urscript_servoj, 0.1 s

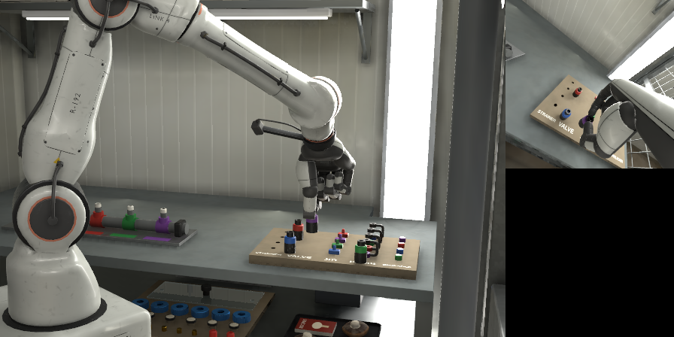R joints 25 10 110 30 53 -97, 595 -116 105, 0 0 -100, 87 50 0, 7, tips 24 47 155, 25 85 157, 9 64 89, -14 61 79, -31 60 72. Torso joints 459. Base. Camera -445 -993 472, 69 70 -19, 71 -70 1
servoj([0.4397, 0.1747, 1.9280, 0.5264, 0.9259, -1.6917])
rq_move(242)
set_thumb([0.024, 0.047, 0.155])
set_index([0.025, 0.085, 0.157])
set_middle([0.009, 0.064, 0.089])
set_ring([-0.014, 0.061, 0.079])
set_little([-0.031, 0.060, 0.072])
set_torso([0.459])
set_base([0.000, 0.000, 0.0000])

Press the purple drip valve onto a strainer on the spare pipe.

servoj([0.3571, 0.0715, 1.9905, 0.4884, 0.9078, -1.5698])
rq_move(255)
set_thumb([0.025, 0.056, 0.151])
set_index([0.027, 0.077, 0.153])
set_ring([-0.015, 0.061, 0.080])
set_little([-0.031, 0.059, 0.072])
